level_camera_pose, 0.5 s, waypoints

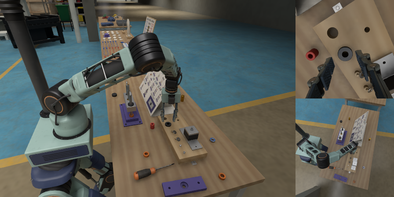R 123 606 758, -1 100 0, 100 1 -1, 52. Base. Camera 699, 0 53 85, 100 0 0
R531651439499600500600501499052 B500500500

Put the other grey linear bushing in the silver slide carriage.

R531659440500600500600500499052
